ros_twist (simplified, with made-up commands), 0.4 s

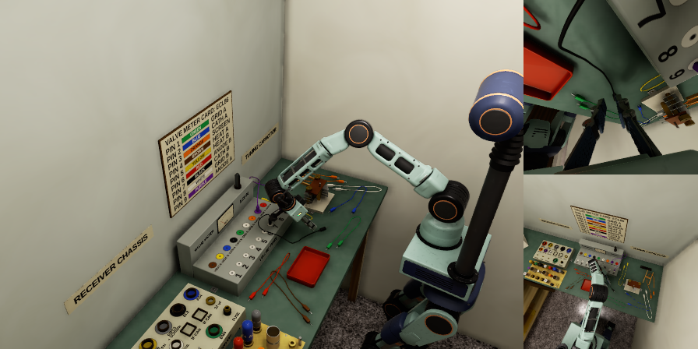R 493 54 74, -25 -53 -81, 91 -42 -1, 23. Base. Camera -104 1265 1226, 47 -68 -56, -83 -56 0

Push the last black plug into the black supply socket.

twist: {linear: {x: -0.006, y: -0.043, z: -0.039}, angular: {x: -0.28, y: 0.14, z: 0.03}}
gripper: {position: 0.023}
cmd_vel: {linear: {x: 0.000, y: 0.000}, angular: {z: 0.000}}
